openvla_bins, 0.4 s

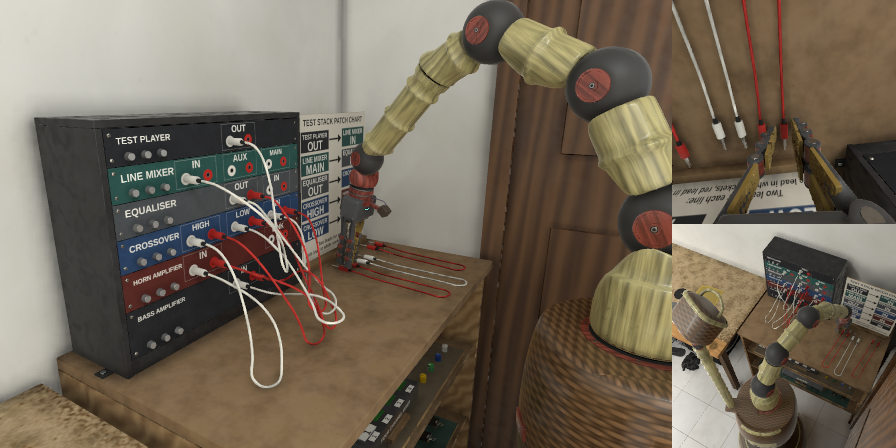R 35 90 1241, -16 91 37, -60 21 -77, 25. Base. Camera 461, 0 -96 -27

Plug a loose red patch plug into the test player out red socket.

129 142 131 128 128 128 47 128 128 128
